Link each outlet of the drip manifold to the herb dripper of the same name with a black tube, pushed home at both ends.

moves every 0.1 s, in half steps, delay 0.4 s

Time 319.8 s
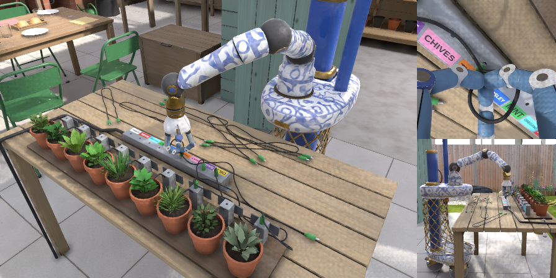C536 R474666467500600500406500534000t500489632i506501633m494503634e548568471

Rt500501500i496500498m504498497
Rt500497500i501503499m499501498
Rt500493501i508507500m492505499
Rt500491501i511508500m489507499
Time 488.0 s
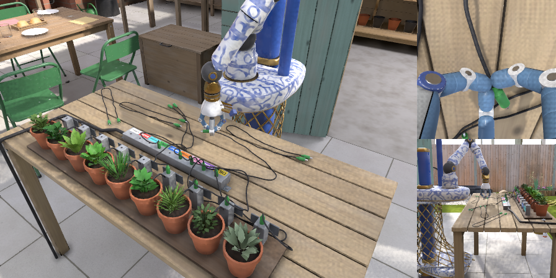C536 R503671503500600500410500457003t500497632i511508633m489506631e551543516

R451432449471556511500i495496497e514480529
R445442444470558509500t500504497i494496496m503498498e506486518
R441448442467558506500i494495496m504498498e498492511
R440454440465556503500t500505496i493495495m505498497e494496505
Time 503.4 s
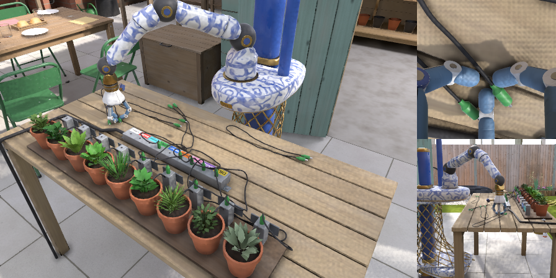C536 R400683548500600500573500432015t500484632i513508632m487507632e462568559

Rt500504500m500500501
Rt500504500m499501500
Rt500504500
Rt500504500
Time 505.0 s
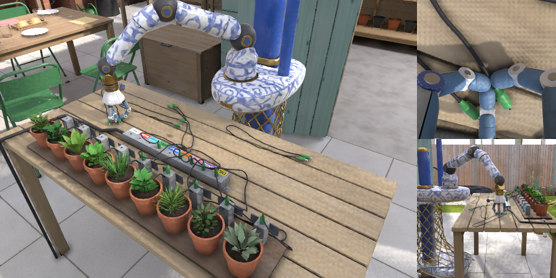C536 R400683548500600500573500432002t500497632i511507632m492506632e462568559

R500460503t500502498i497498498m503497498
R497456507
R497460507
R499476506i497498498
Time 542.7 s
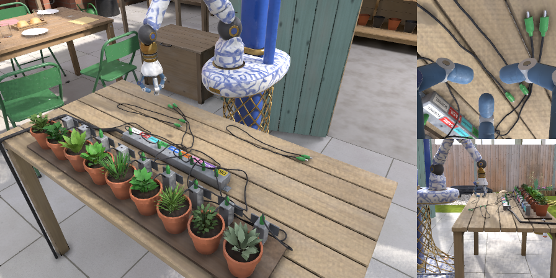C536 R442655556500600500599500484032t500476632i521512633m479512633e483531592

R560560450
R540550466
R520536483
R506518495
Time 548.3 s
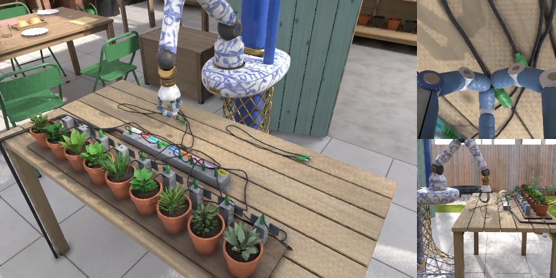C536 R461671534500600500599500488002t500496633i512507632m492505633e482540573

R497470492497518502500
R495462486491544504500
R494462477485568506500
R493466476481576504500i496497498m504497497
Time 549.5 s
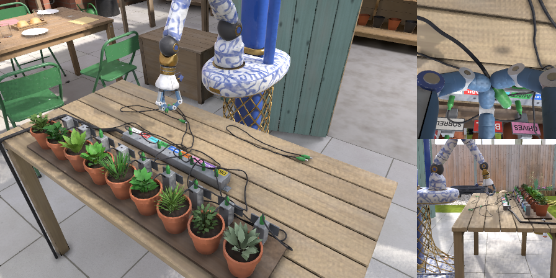C536 R457657522486597480537486408001t500497632i511507632m492505633e496531574

R491486470467574484500
R489488471467572482500
R489488468465570478500
R489490468462568478500
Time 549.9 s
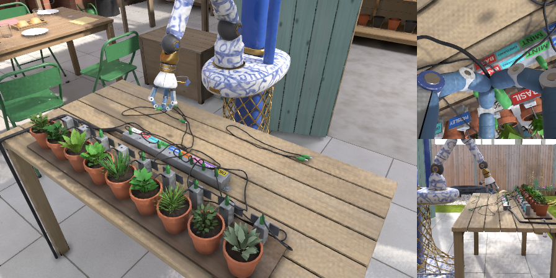C536 R454653515479592468479464409001t500497632i511507632m492505633e499530574

R488492469461568476500
R488492469460566475500
R488492469459564473500e433520533
R488494469458562469500e422528536
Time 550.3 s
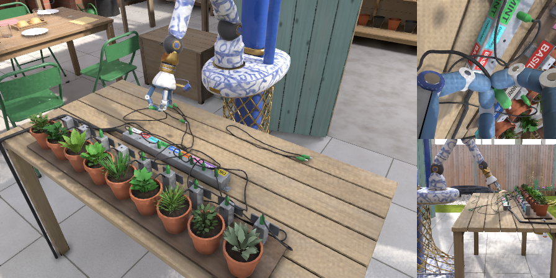C536 R451650509472587459436452440001t500497632i511507632m493505633e499530574

R488496467455560468500
R488498467454558467500
R488500467452558463500
R488502467452556463500
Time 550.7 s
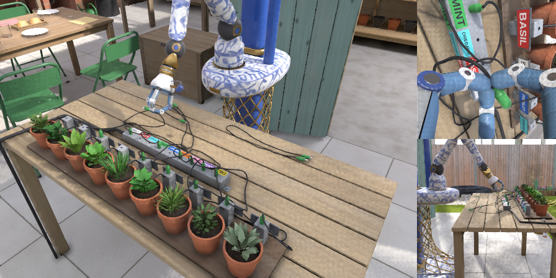C536 R448649501465578449408461503001t500497632i511507632m492505633e484534580

R488504467450554462500
R488506469449552460500i493495495
R489510471448548458500
R491514470447546457500
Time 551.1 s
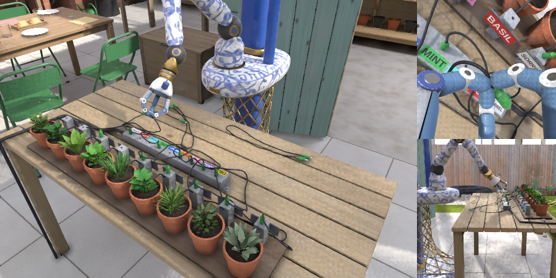C536 R446648494460570441413490547001t500497632i511507632m492505633e472542585

R489518468447544454500
R489528471447542454500e445636520
R490534475449538456500
R492538481466524473500
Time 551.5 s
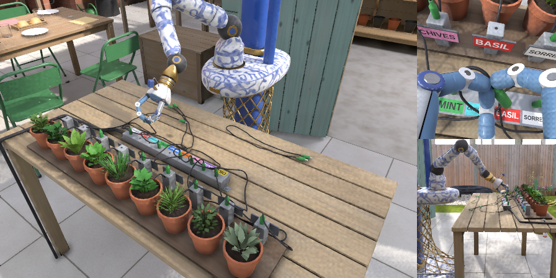C536 R442650486454557432446542573001t500497632i511507632m492505633e453565591

R498538487487508492500
R501524494497500500500i495496496
R502508499t500503498i497497498m504497497
Rt500502499i498498499
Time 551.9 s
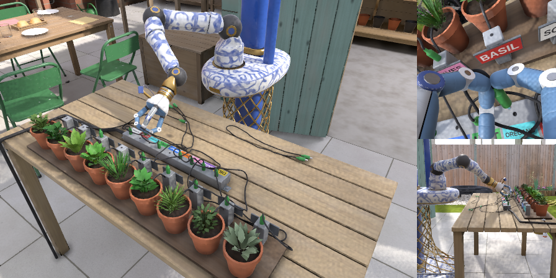C536 R440656481451548428481575563001t500497632i511507632m492505633e445586594

hold
Ri497498498
hold
R501500504
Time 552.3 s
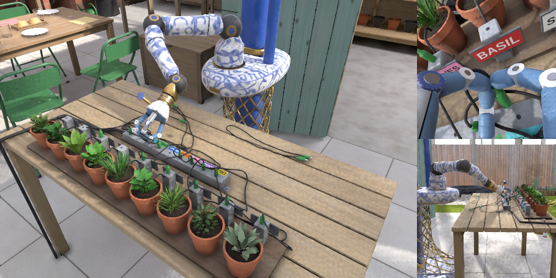C536 R440660480450547427483577561002t500496632i511507632m492505633e444594593

R501502509
R501502512
R503504510
R501506509
R500506507
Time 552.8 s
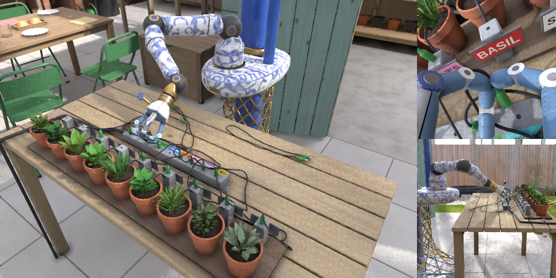C536 R440660480451547427483577561002t500496633i511507632m492505633e444594594

R501508504
R501510502
R500510500
R502508499
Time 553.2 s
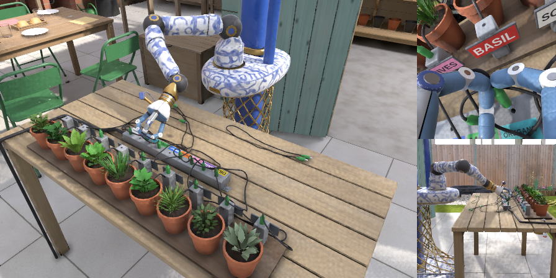C536 R440661483451547427483577561002t500496633i511507632m492505633e443595595

R502508499
R500508497
R500508497
R502508499
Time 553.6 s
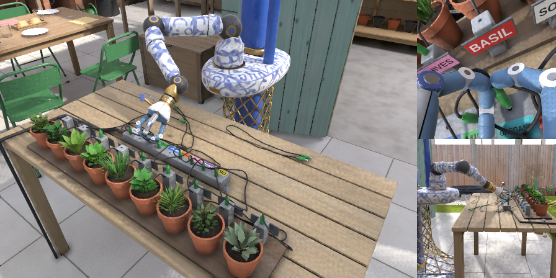C536 R441663483451547427483577561002t500496633i511507632m492505633e443596595

R500500500t500503498
Ri496498497m505497496
hold
hold
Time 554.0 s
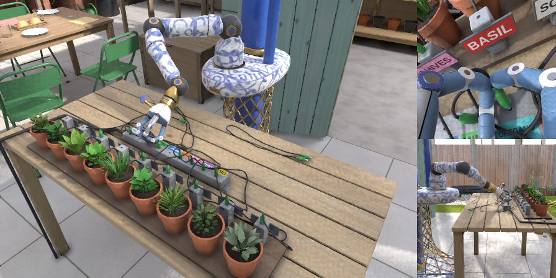C536 R441665483451547427483577561002t500496633i511507632m492505633e443597595

hold
hold
R501500502i496498498m505497497
Ri497498498m504498497
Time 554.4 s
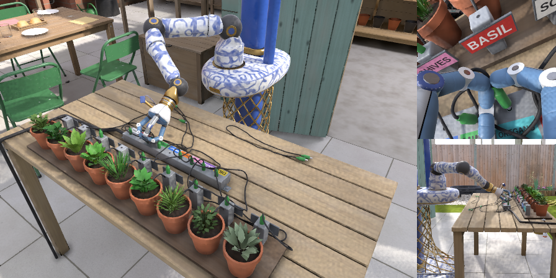C536 R441665483451547427483577561002t500496633i511506632m492505633e443597595

R501502502
Ri496498498m505497497
Rt500504497i495498497m506497496
Rt500505497i494497496
Rm507496495
R501502502502500499500i493497496
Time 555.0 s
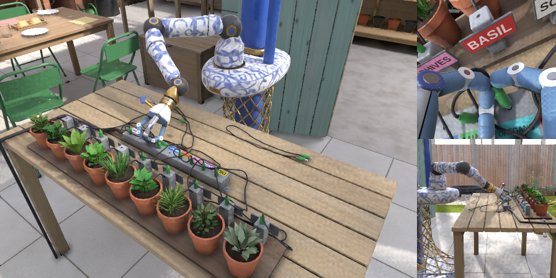C536 R441665483451547427483577561002t500496633i512506632m492505633e443597595

R501502502513500491500i495497496
R502502503526500484500i495498497m505497496
R505502504529500482500t500504498i496498498
R505500506530502481500i496499498m504498497
R505500506532500479500t500503498
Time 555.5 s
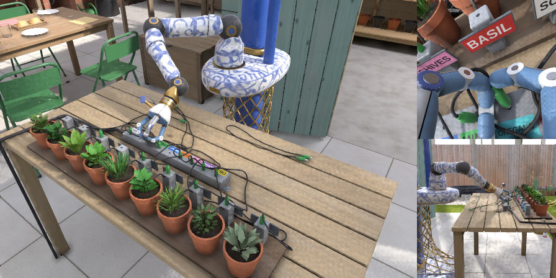C536 R441665483452551429485575564001t500496633i511506632m492504633e444594594

R503500505532500479500i497500498m504499497
R503502505529500479500e525454470
R503502505529500479500
R503502505532500479500
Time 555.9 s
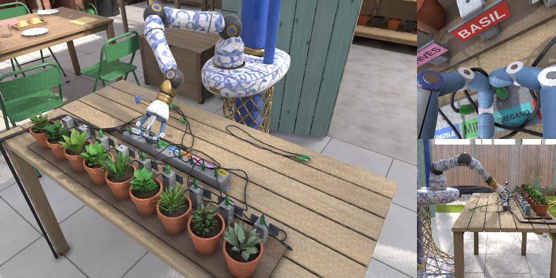C536 R442665484459569440494563577002t500496633i512505632m492504633e446583589

R503504505532500479500t500503499
R503506505530500481500
R502506503530500481500
R501508502530500481500
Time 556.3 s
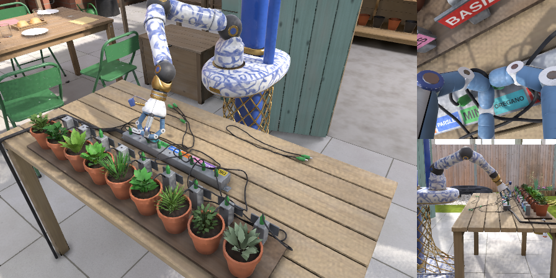C536 R443665486473588460502542591002t500496632i513505632m492504633e453571581

R502512499531500478500
R502512499531500478500
R500514500529500482500
R501514502519500489500m503497498
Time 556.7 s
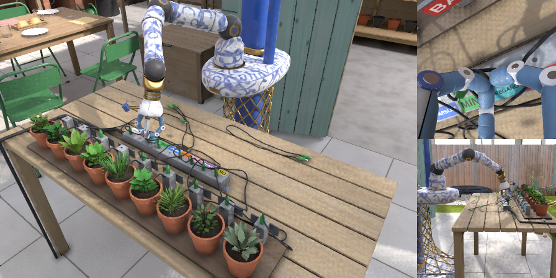C536 R444666487486597481507520598002t500496632i513505632m492505633e454575575

hold
hold
hold
R501512502t500504498i494498498m505496496
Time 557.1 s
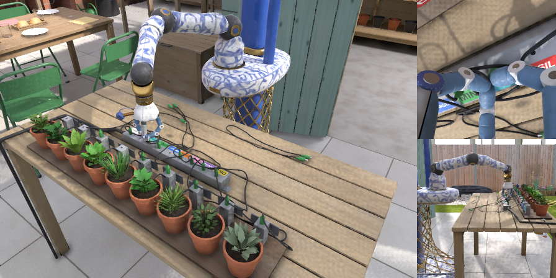C536 R444667487499600499508501600003t500496632i513506632m492505633e457583565

R502514499t500508495i487495493m511493491
R500516500t500510493i485494491m513492489
R501520502i485493491m514491489
R501524502t500510493i484493491
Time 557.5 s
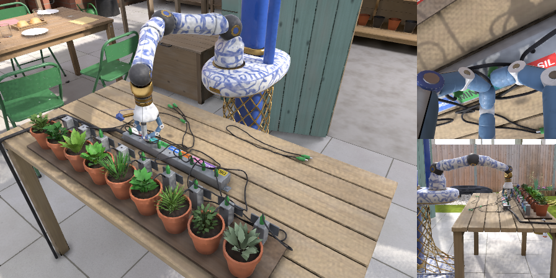C536 R444667487500600500508501600003t500496632i513506631m492505633e457583565

R498526501t500511492i484492490m515491488
R498530501i483492490
R498532501t500512492i483492489m516490487
hold
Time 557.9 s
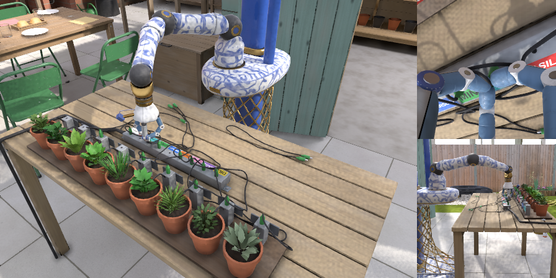C536 R445667487499600499508501600002t500497631i513506631m492505632e457583564

Rt500513491i482491489m517489486
Ri481490488m518489485
R498530504
Rt500514490i480490487m519489484
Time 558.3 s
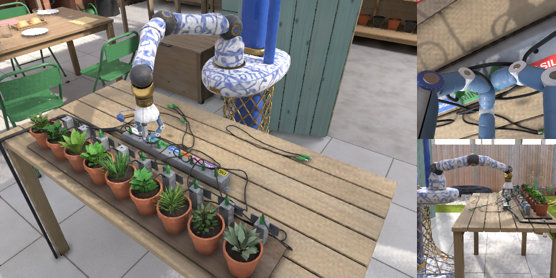C536 R445667487499600499508501600002t500497631i513506630m492505631e458584564

R495530503
R490530507t500515489i479489486m520488483
R488532511
R489532505i478488485m521488482
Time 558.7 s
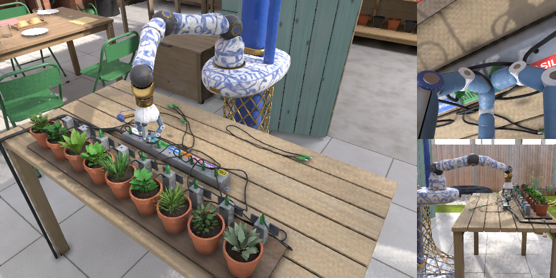C536 R445667487499600500508501600002t500497631i513506630m492505631e458584564

R494524495i479488484
R499524491
R505524494
R509522499
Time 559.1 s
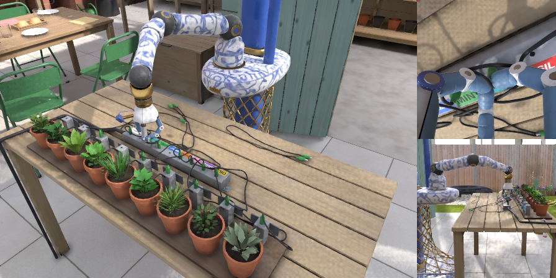C536 R444668488500600500508500600002t500497631i513507631m492504631e457584565

R511520505i483487487
R507520507
R503520510i483487486
R499522508
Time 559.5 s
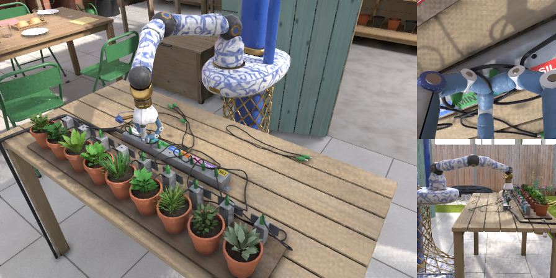C536 R444669487499600500508500600000t500499630i509508629m492503631e457584564

R495522503t500513490i484488487m520491484
R500520500t500511492i486490490m518492487
R504520499
R504520499t500512492
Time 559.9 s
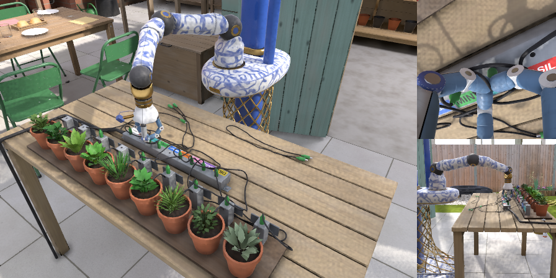C536 R444669488499600499508501600000t500498630i509507629m492502631e457584565

R504520499i485489489m519492486
Rt500512491i485489488m519491485
Rt500513491i484489488
hold
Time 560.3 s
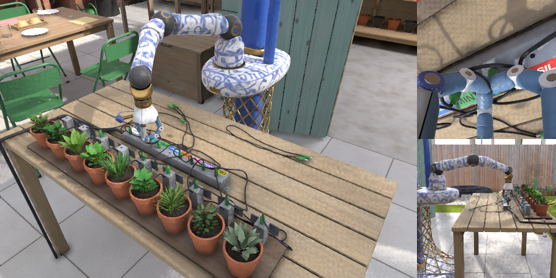C536 R443669487500600500508500600000t500498630i509507629m492503631e457584565

R503516500t500505495i490492493m513495490
R503510500t500490500i502499500m499503498
R501506502t500479504i511504503m489509502
R500500500t500477504i513506504m488510502
R497496500t500480503i514507505m490508503
R496494501t500487500i513507505
R498492501t500491500i506503502
R502488503i499500500
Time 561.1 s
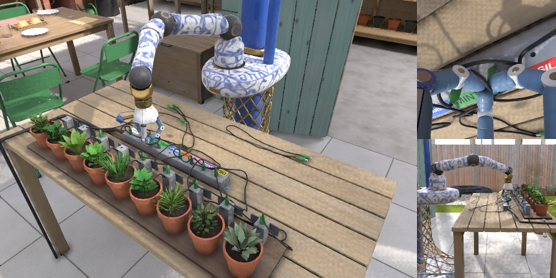C536 R444669487500600500508500600018t500482632i513508629m484509632e457584565

R506480508t500497501
R510474515t500500502
R514468522500504500500t500502502
R517464530502512499500t500505501i499499500e492470530
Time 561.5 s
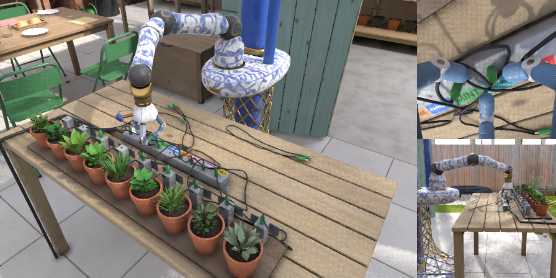C536 R444667488500600500508500600038t500470632i524513633m480512633e457583566

R523456552502534499500t500505499e490454551
R530456577500556500500t500504499
R531468591500568500500
R531482591500572497500
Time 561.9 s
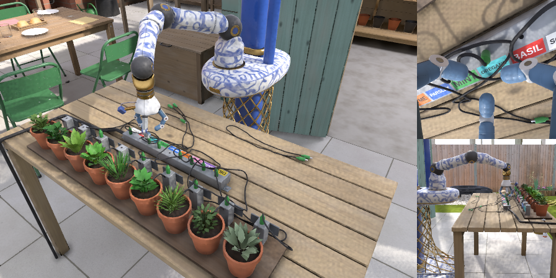C536 R446661492499600499511501599036t500471634i521513633m480512633e456578569

R528494591502574496500t500501500
R526504592502574496500
R526514592500572497500
R526524592502574499500e523456550
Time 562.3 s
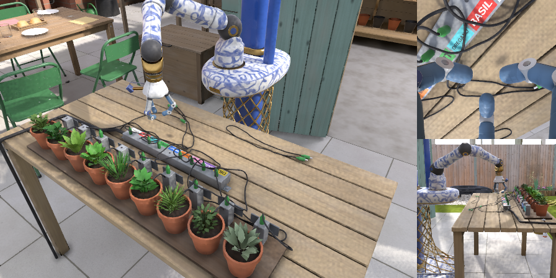C536 R453653508499600499551502586032t500475633i521512633m480512633e455565583

R526534587502574499500
R523546584502572499500
R520560576500568497500
R517570564500560497500
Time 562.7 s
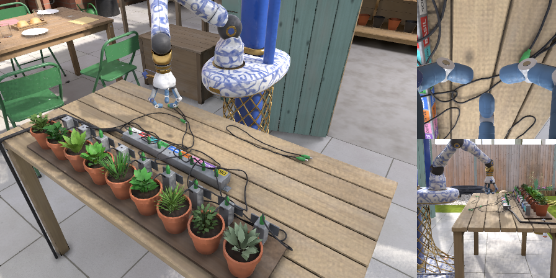C536 R459654528499600499588501547032t500476633i521512633m480512633e460551597

R510564542502538499500
R507546520e486516483
R503524508500502500500e488514494
hold
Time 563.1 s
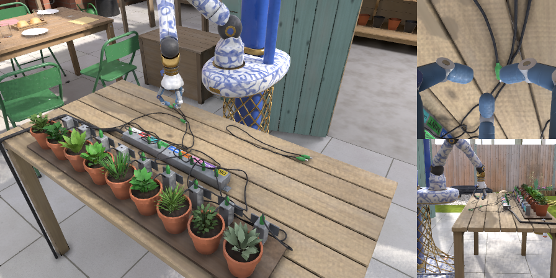C536 R465668547500600500600500490032t500476633i521512633m480512633e464545602

hold
hold
R501500492t500503500i497499500m502498500
R506504484500504500500t500505500i495498500m504497500
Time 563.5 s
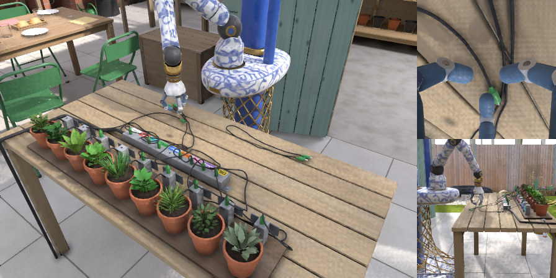C536 R466674549500600500599500484032t500476633i521512633m480512633e462547600

R510510473500510500500i495497500m504497500
R511518467500514500500t500502499i496498498m504498498
R509528471500514500500t500511493i485491489m515491489
R506534481500510500500t500500499i498498499m502499499
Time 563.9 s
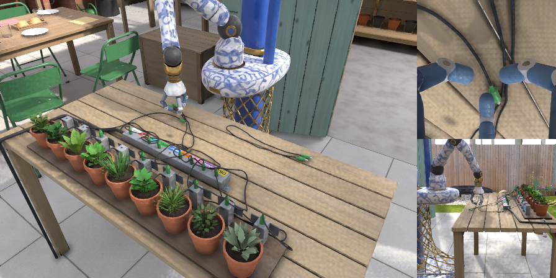C536 R466674548500600500599500484029t500477633i520511633m480511633e462547599

R503528490498506501500t500507496i489494494m510494494
R500518497t500496504i507504506m493504506
R500508500
R500504500i510507507m492506506
